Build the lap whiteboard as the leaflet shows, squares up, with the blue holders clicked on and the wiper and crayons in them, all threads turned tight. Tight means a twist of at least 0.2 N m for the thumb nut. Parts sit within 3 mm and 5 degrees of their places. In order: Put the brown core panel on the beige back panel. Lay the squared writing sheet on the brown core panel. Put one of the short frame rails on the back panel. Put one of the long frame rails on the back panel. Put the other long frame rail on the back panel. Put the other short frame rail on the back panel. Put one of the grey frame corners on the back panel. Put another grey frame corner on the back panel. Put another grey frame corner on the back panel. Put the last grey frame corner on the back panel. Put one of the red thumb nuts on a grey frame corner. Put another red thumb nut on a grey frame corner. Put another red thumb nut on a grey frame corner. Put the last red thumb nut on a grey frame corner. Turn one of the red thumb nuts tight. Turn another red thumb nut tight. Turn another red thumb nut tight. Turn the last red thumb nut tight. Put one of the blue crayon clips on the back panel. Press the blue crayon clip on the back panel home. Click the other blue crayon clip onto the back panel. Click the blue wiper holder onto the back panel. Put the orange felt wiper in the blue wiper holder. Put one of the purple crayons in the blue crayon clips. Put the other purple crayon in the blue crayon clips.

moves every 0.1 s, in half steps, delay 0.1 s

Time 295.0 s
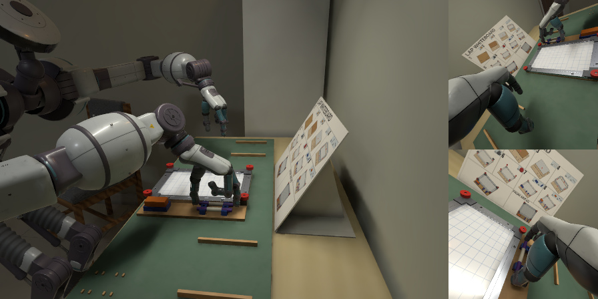C519 R491600434501600501599499485063t522501653i522615655m509554593e390554348 L487582539499600500433500574049t521489653i522394655m509446592e401528649

Rt500507501i500493501m500500497
Rt501509501i501491501m500499496
R500494500m500500496
R498484500498500502500m500500496
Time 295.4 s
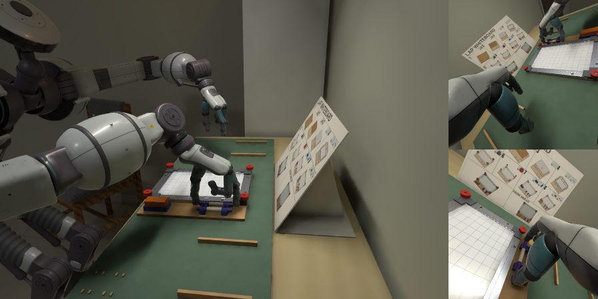C519 R491600434501600501599499485061t522502654i522614655m509554589e390554348 L487582539499600500433500574049t521489653i522394655m509446592e401528649

R498480500498498502500t500508500m500500496
R498486500m500500496
R498494500
Rm500500496
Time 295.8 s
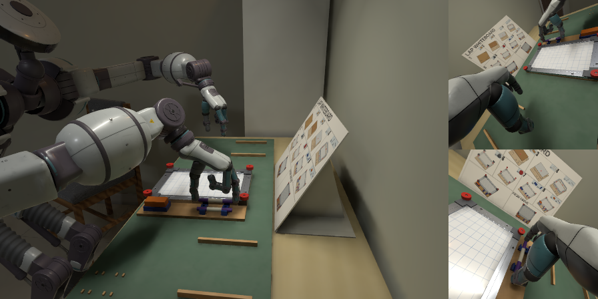C519 R491597434500600500599500486061t522502653i522614655m509554585e391553348 L487582539499600500433500574049t521489653i522394655m509446592e401528649

hold
Rm500500496
hold
Rm500501498
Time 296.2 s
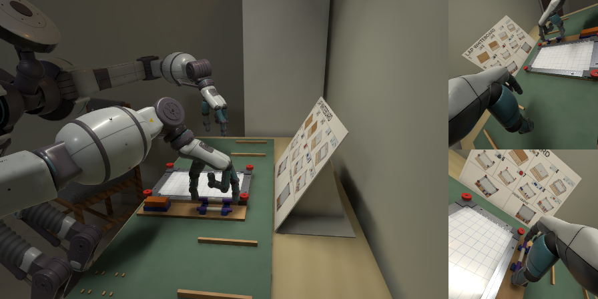C519 R491597434500600500599500486061t522502653i522614655m509554580e391553348 L487582539499600500433500574049t521489653i522394655m509446592e401528649

hold
R500502500
R500504502501500496500e495496497
R502510502
R500518500499500496500
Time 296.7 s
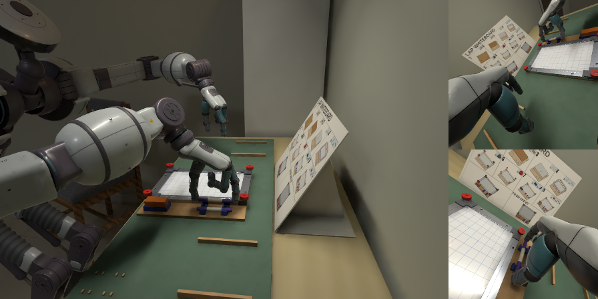C519 R491597435502600501599498486062t522502653i522614655m509555579e390553348 L488582539499600500433500574049t521489653i522394655m509446592e401528649

R500520498
hold
hold
hold
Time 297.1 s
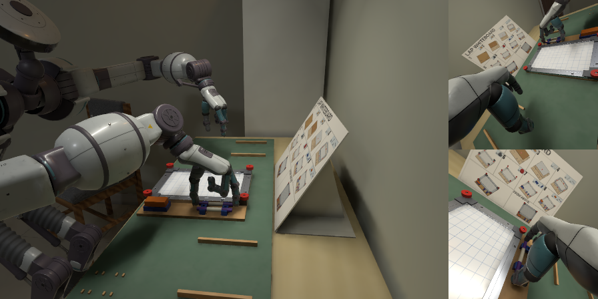C519 R491600434503600500599497486062t521502653i522614655m509555579e390554348 L488582539499600500433500574049t521489653i522394655m509446592e401528649

hold
Rt500504500i500496500
R500500500500498500500t500499500i500499500
Ri500501500
R500500500500500500500
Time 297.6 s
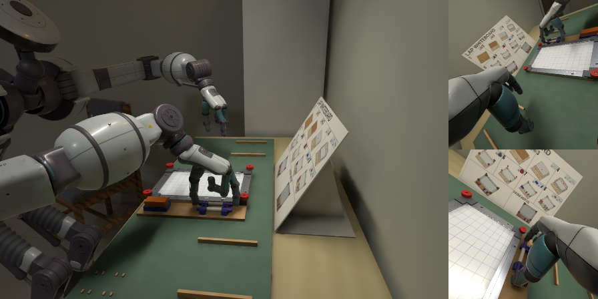C519 R491600434503600500599497486063t521501653i522614655m509555579e390554348 L488582539499600500433500574049t521489653i522394655m509446592e401528649

Rt500499500i500501500
Ri500501500
Rt500495500i500505500m500500501
R500498500t500493500i500507500m500499507
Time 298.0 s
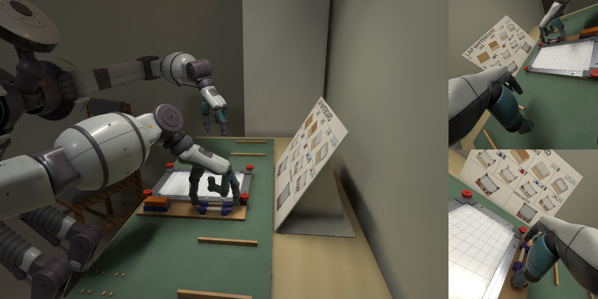C519 R491600434503600500599497486065t521500653i522616655m509555579e390554348 L487582539499600500433500574049t521489653i522394655m509446592e401528649

R500484500m500500507
R500464500m500500508
R500438500m500500507
R497422494500498500500m500500506e501462496
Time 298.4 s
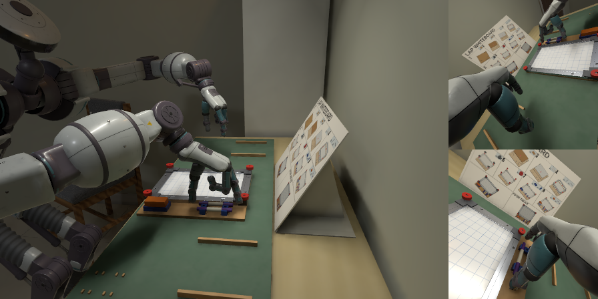C519 R491595434503600501599497486075t521493653i522623655m509554587e390552348 L488582539499600500433500574049t521489653i522394655m509446592e401528649

R483416468500486502500m500500504
R464424434500472502500
R448454404500458502500
R438484390500450502500t500501500e371484429
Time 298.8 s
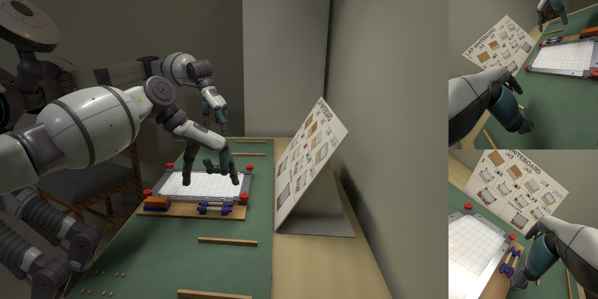C519 R486580426502600500600498499075t521493653i522623655m509554592e378545339 L488583539499600500433500574049t521489653i522394655m509446592e401528649

R437500384502448502500e364488437
R437500384503448504500e372490450
R442502393503452504500e392492465
R449506408500458502500e414494476
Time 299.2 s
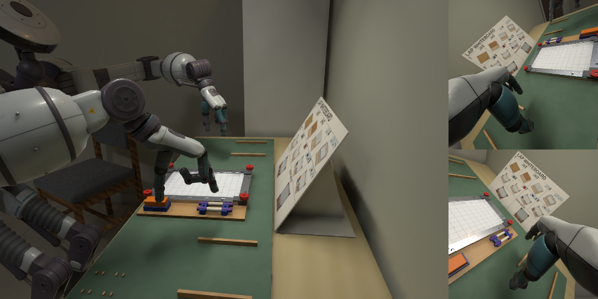C519 R473578403501600500594499535074t521494653i522623655m509554592e353542329 L488582539499600500433500574049t521489653i522394655m509446592e401528649

R464510434500470502500e443498486
R480514460500482502500e469498492
R494512483500492502500
hold
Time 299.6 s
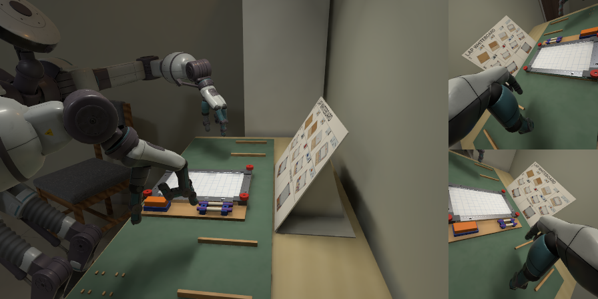C519 R467580391501600500586499552074t521494653i522623655m509554592e344542327 L487582539499600500433500574049t521489653i522394655m509446592e401529649

R498502500
hold
hold
hold
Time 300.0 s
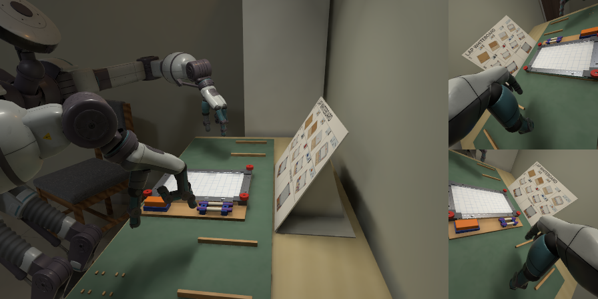C519 R466581391501600500585499552074t521494653i522623655m509554592e344542327 L487582539499600500433500574049t521489653i522394655m509446592e401529649

hold
hold
hold
hold
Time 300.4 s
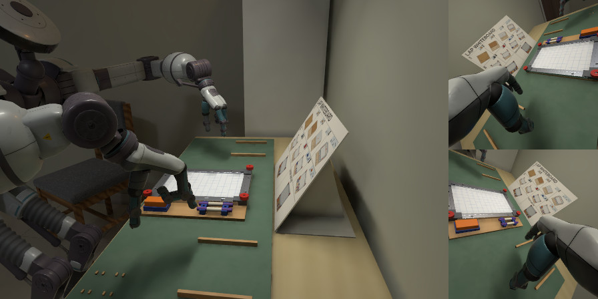C519 R466581391501600500585499552074t521494653i522623655m509554592e344542327 L488582539499600500433500574049t521489653i522394655m509446592e401529649

hold
hold
hold
hold
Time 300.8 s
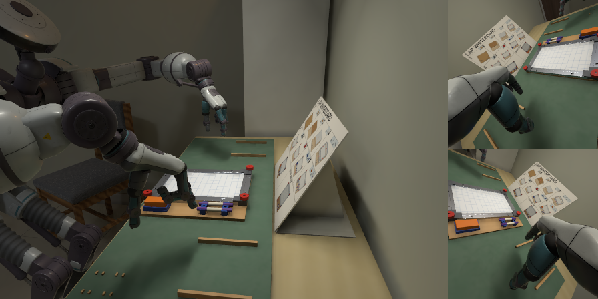C519 R466581391501600500585499552074t521494653i522623655m509554592e344542327 L487582539499600500433500574049t521489653i522394655m509446592e401529649

done
